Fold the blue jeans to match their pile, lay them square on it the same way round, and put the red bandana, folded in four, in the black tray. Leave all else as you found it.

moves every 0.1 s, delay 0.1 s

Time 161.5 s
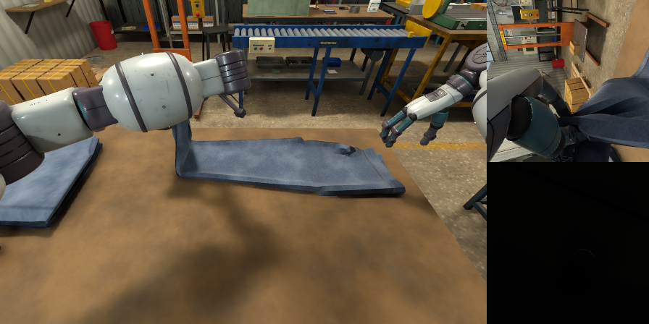C543 R626609394500600500400500499090t521503653i530613655m506613655e634580294 L449587409416554498502500400000t527442650i530415653m505427656e399558322 E500543

hold
hold
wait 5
L507500500
L514500499
L523501499
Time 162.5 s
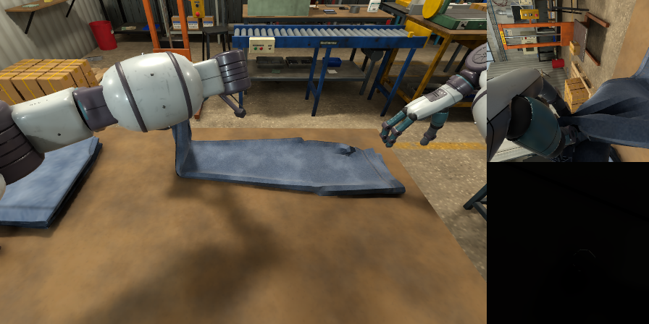C543 R626609394500600500400500499090t521503653i530613655m506613655e634580294 L449587409416554498502500400000t527442650i530415653m505427656e400558323 E500543

L528503500
L532505500
L534506499501501501500e527501509
L534508499e526501508
L533509499
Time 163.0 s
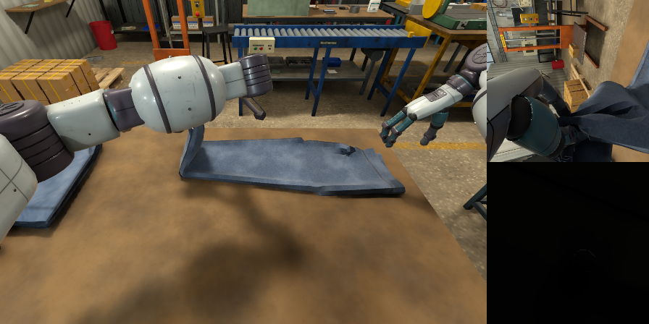C543 R626609394500600500400500499090t521503653i530613655m506613655e634580294 L463589409416554499501500400000t527442650i530415653m505427656e411559327 E500543

L531511499
L531510499
L530513498
L530515498500501500500
L529518498e524507502
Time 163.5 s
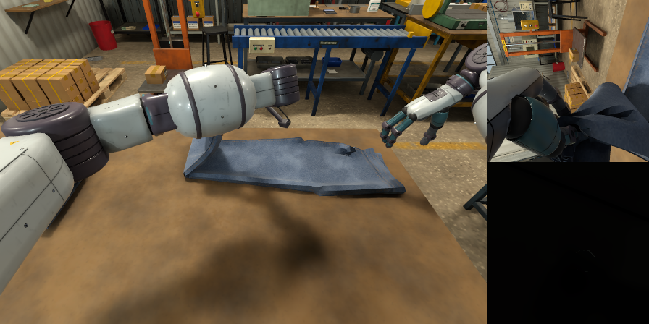C543 R626609394500600500400500499090t521503653i530613655m506613655e634580294 L479595409416554499501500400000t527442650i530415653m505427656e425563330 E500543

L528519499
L527521499
L526524499
L526524498
L525524498
